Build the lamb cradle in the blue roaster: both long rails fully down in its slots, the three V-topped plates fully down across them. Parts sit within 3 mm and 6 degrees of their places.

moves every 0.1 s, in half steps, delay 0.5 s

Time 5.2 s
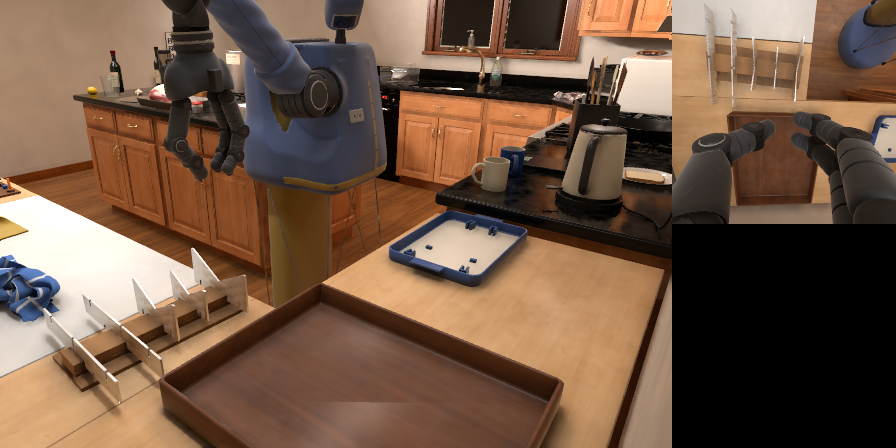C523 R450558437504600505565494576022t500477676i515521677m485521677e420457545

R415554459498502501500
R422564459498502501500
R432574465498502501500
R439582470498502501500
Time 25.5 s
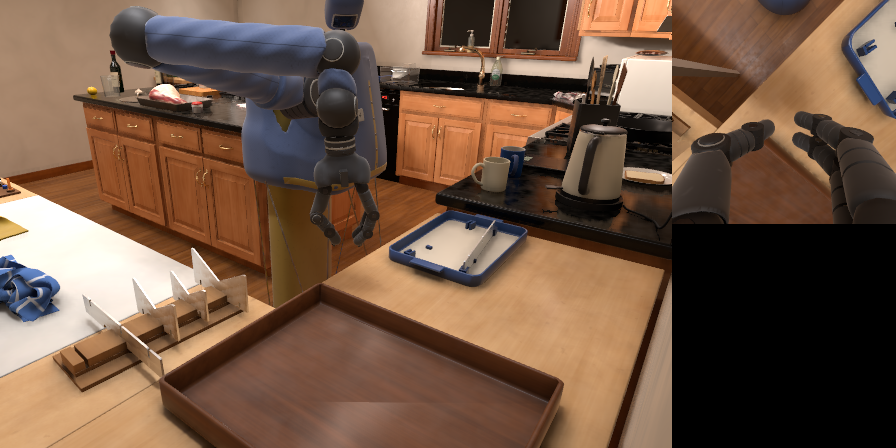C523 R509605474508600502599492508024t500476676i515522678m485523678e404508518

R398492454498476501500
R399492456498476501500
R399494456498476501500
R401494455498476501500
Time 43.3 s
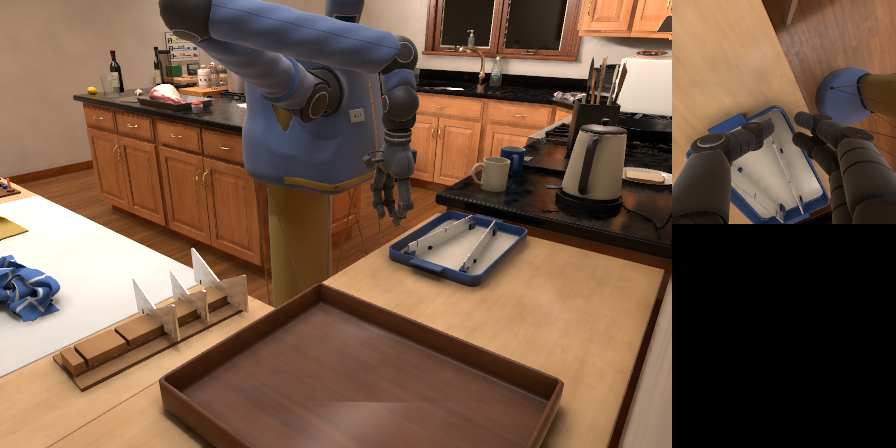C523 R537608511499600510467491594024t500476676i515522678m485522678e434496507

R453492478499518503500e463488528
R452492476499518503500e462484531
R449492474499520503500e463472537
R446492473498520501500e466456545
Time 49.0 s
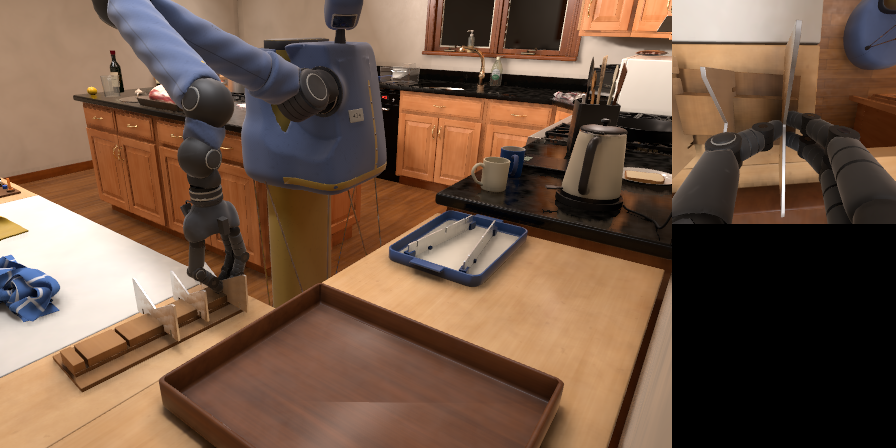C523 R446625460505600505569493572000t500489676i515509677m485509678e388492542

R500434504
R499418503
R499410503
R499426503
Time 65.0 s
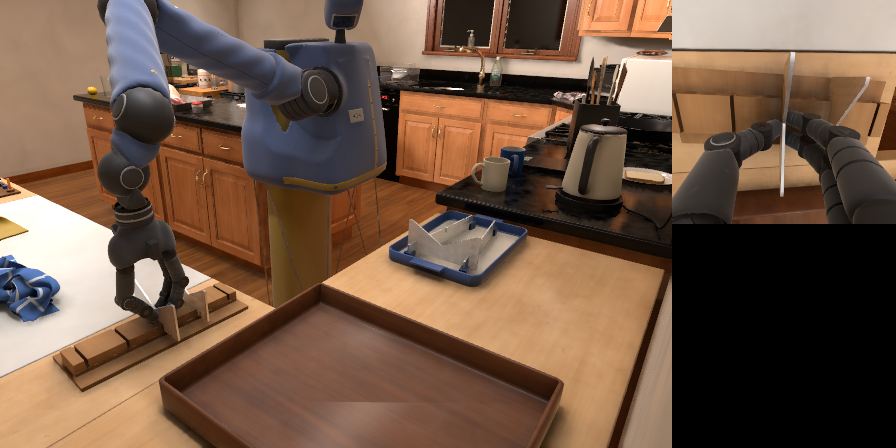C523 R422625435505600506568493573000t500487677i515510678m485510679e395496532

R501470502
R499452503
R498438505
R499422503
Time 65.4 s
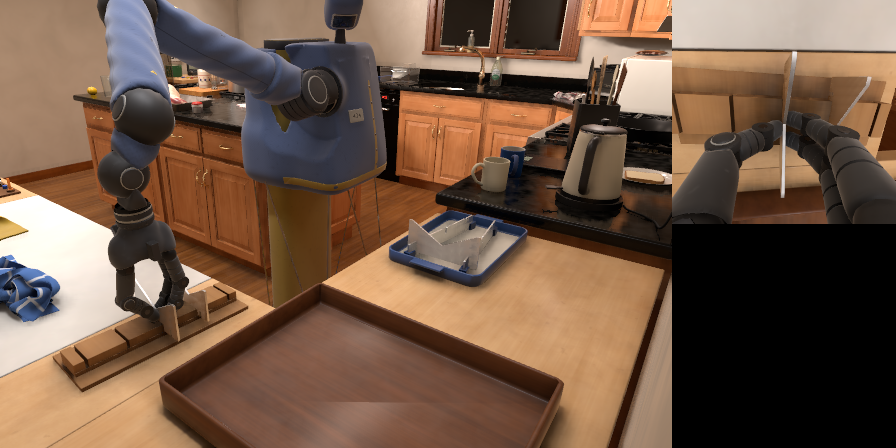C523 R422625435505600506568492573000t500489676i515509678m485509678e395496532

R501414502
R499430503
R499452503
R499476503
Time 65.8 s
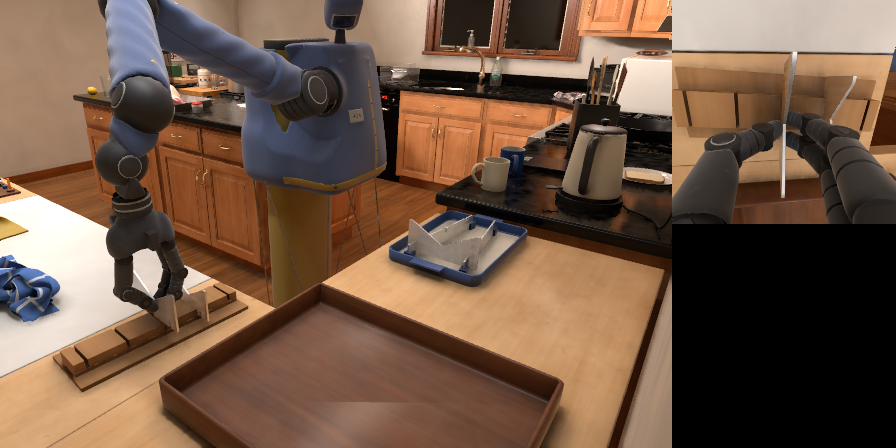C523 R423619435505600506568492573000t500489676i515509678m485509678e395493533

hold
hold
hold
R513494511
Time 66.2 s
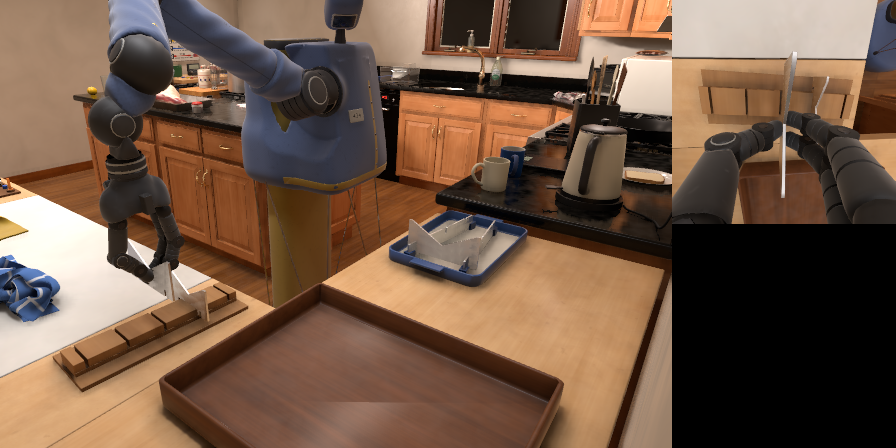C523 R423604435505600506568493573000t500489676i515509678m485509678e398485537

R530492520
R550492531
R567492540
R582492548
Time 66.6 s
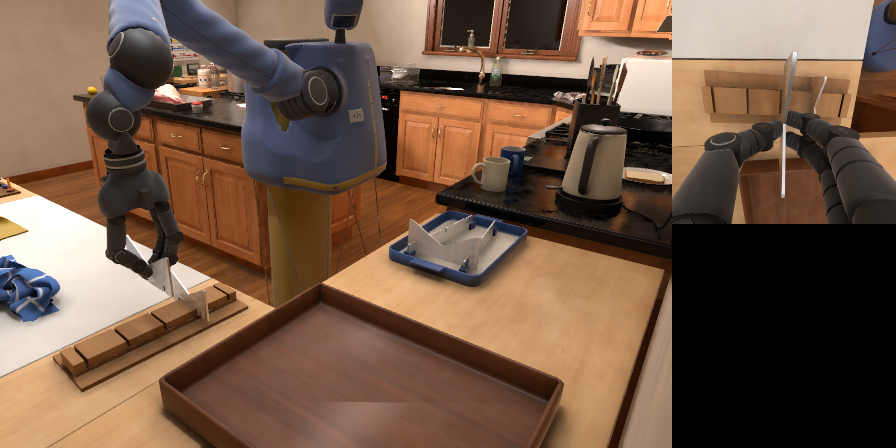C523 R423602435505600506568492573000t500489676i515509678m485509678e398484537

R591490552
R595492554502498499500
R595492554
R595492554e506506490
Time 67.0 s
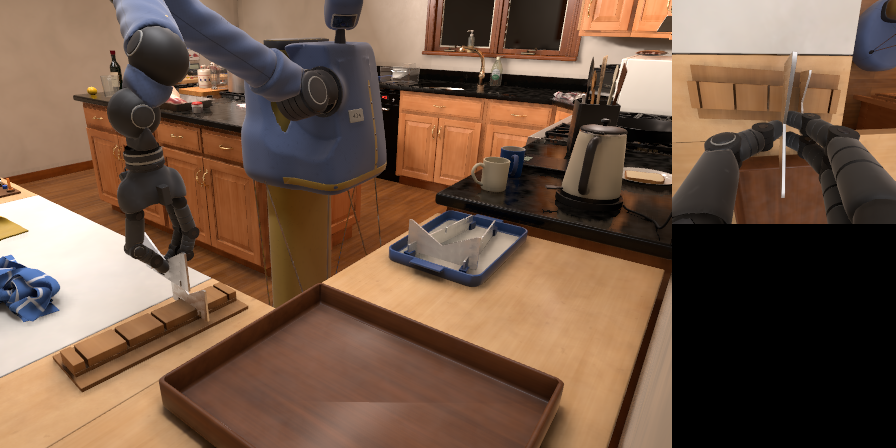C523 R431602439505600506568493573000t500489676i515509678m485509678e397483539

R595490554
R595490554501498497500
R595492554
R595492554
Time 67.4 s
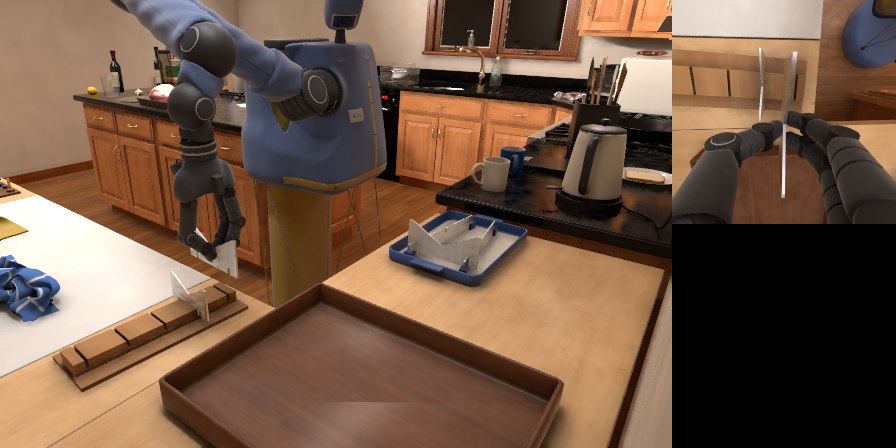C523 R451601450504600506568493573000t500489676i515509678m485509678e396483540

R595492554502498499500
R595492554
R595492554
R593490555e533510465
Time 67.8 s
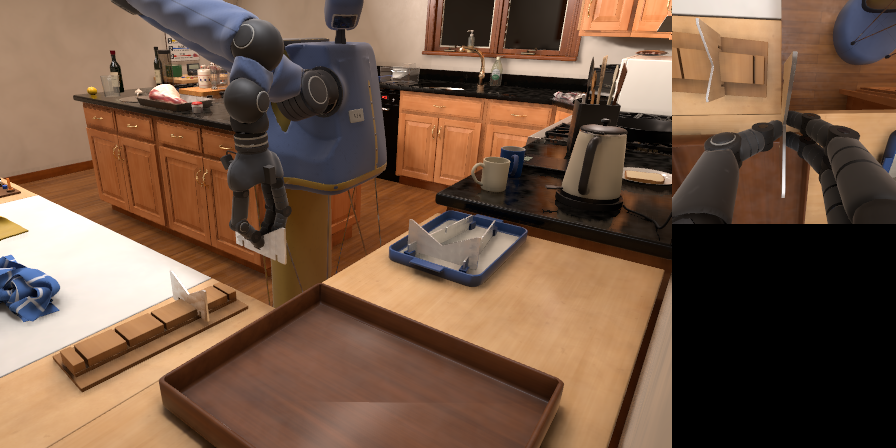C523 R471600461504600506567493574000t500489676i515509678m485509678e397484539

R593492555501498497500e538506465
R595492554e544502464
R594492553
R594492553502498499500
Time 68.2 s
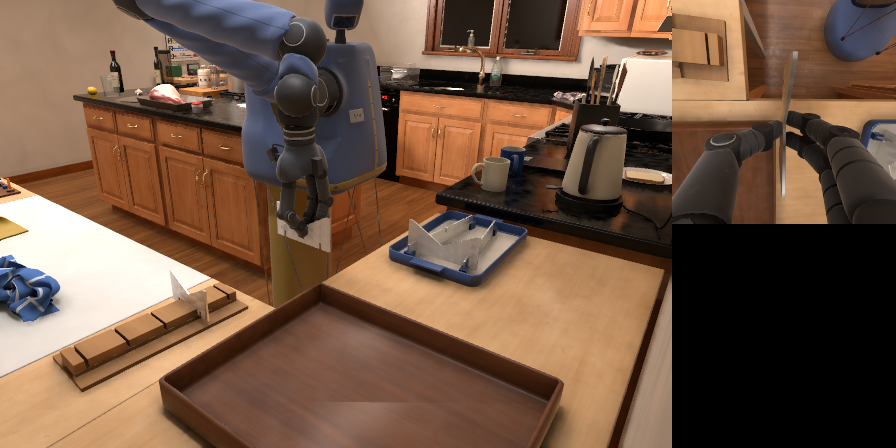C523 R492599473504600506566493574000t500489676i515509678m485509678e401486533

R595492554
R595494554
R595494554
R595494554501498497500
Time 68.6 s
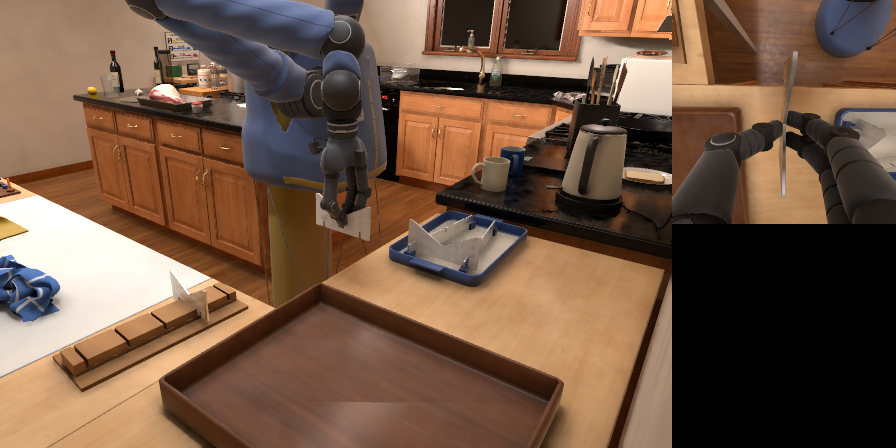C523 R513599484504600506566493575000t500489676i515509678m485509678e410486526

R594492553
R594492553
R594494553501498497500
R595496554
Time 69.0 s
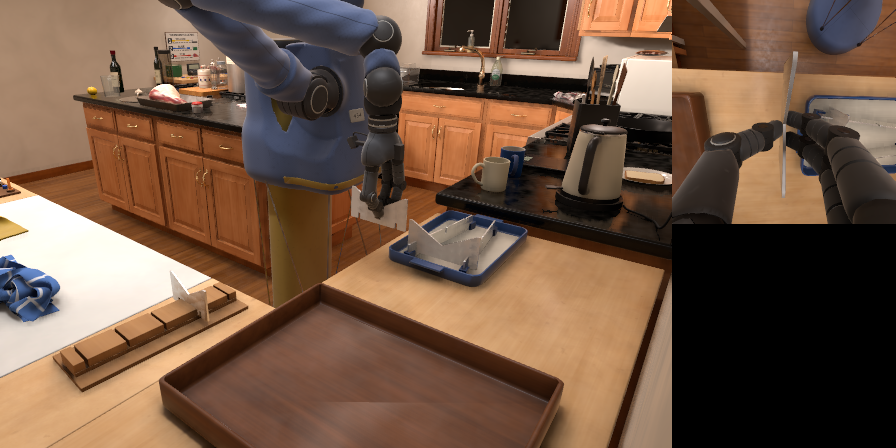C523 R533598495504600506565493575000t500489676i515509678m485509678e426481519

R597496553
R596498552
R594502553
R590512550t500526486i500478489
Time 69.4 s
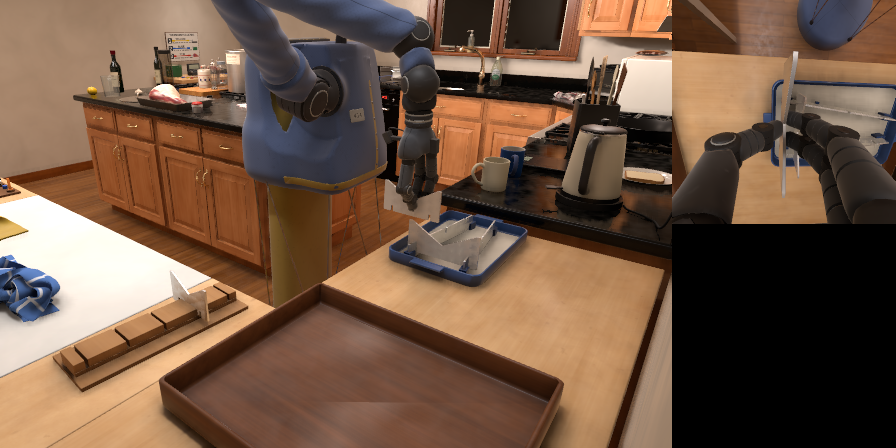C523 R554598507504600506565493576000t500489676i515509678m485509678e445473516

R584522547
R561534535501498497500e561540470
R537540521e529570449
R513536507e507568452
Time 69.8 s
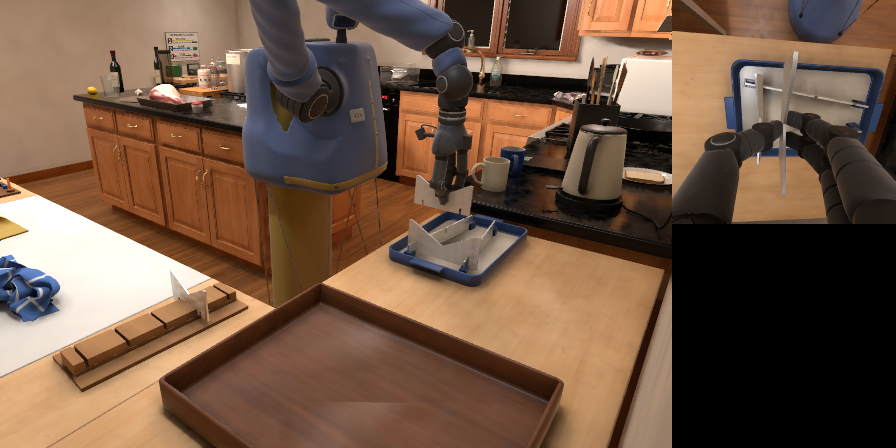C523 R575598518504600505564493577000t500489676i515509678m485509678e467467516

R503524501e500546468
R500510504e499526482
Re498512492
hold
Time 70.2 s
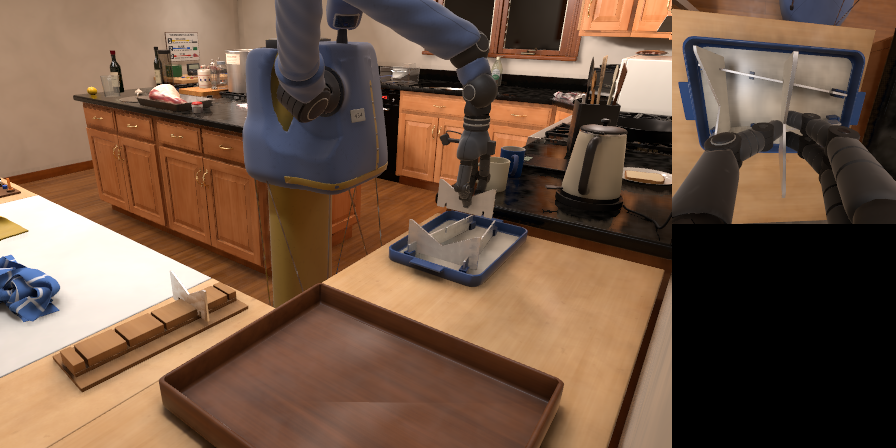C523 R590605527504600506563493577000t500489676i515509678m485509678e487468515

hold
hold
hold
R498496501
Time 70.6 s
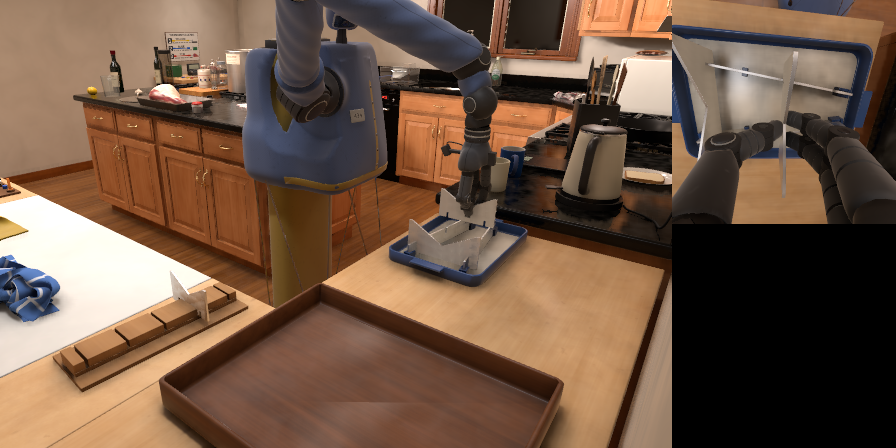C523 R591610527505600506563492577000t500489676i515509678m485509678e488477508

hold
hold
hold
hold
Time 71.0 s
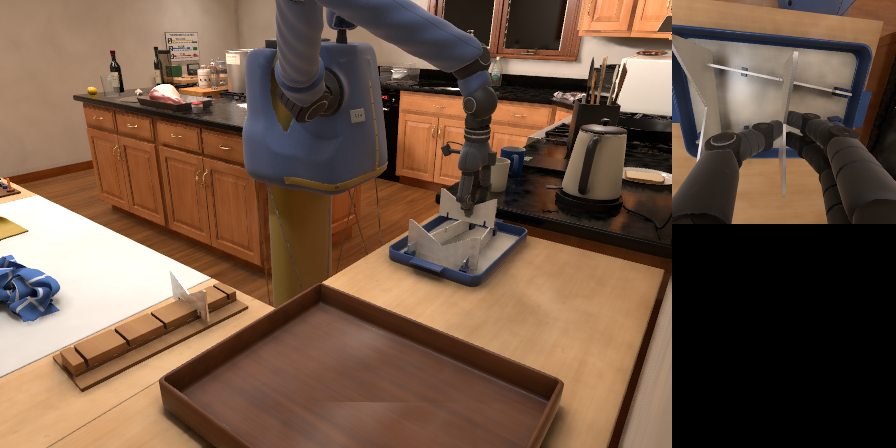C523 R591610527505600506563492577000t500489676i515509678m485509678e488478508

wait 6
R499504503
R499514503502500499500
R499520503503500498500
R498522501503500498500
R497520502
R498518504
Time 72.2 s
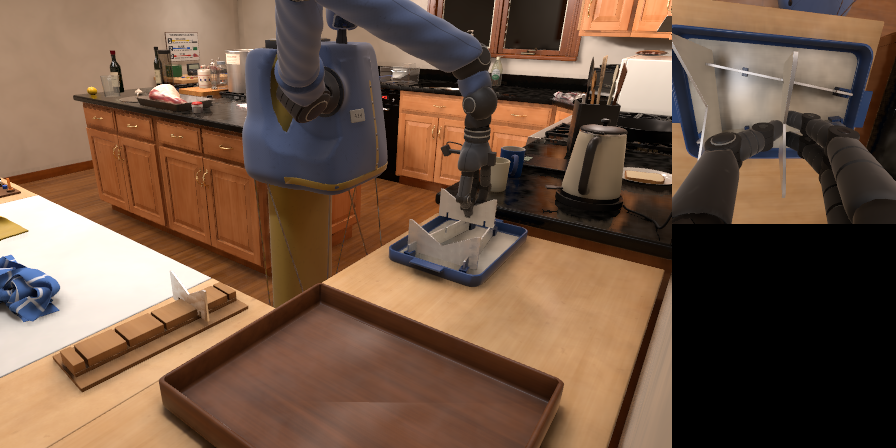C523 R591611527505600506563492577000t500489676i515509678m485509678e488478508

R500514504
R502514503
R501514502
R499516503
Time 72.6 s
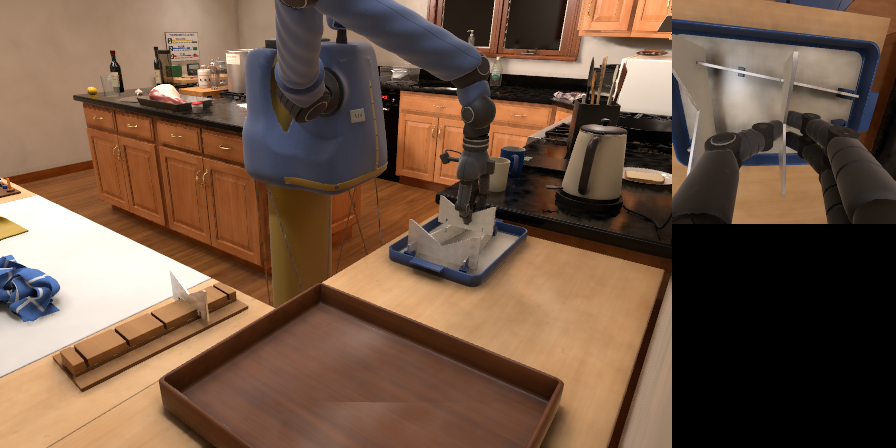C523 R591616526506600508563490577000t500489676i515509678m485509678e488481506

R499516503
R499514503
R499510503
R499506503
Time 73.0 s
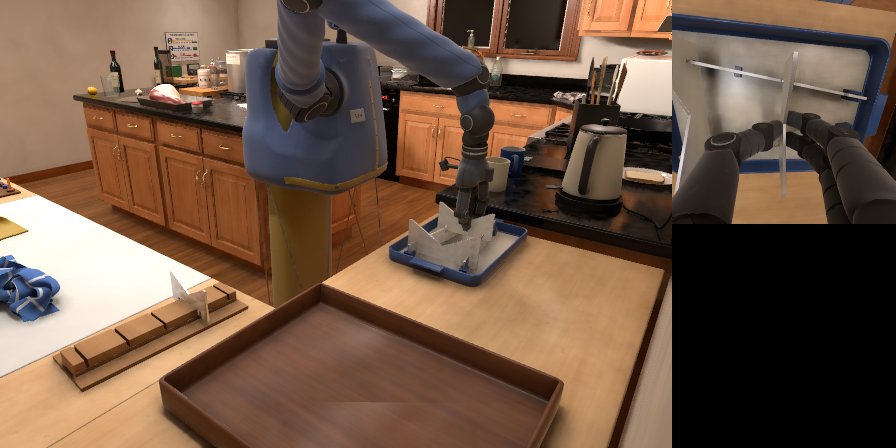C523 R591620527506600508563490577000t500489676i515509678m485509678e489483505

hold
hold
R499496503
hold
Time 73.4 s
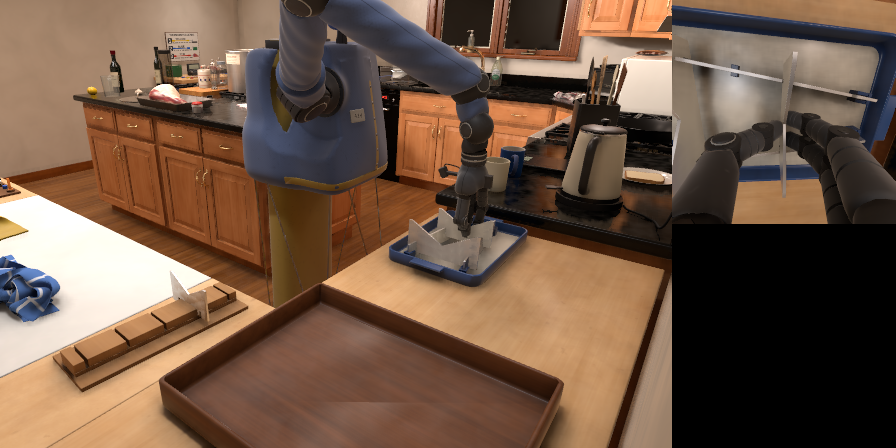C523 R591625527506600508563490577000t500489676i515509678m485509678e491485504

hold
Rt500525487m500477488
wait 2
R500498504t500513494i500488495m500488495
Rt500501500i500499500m500499500
Rt500499500i500501500m500501500
R499498503t500498500i500503500m500503500
Rt500497499i500504499m500504499
Rt500495500i500506500m500506500
Rt500495500m500505500
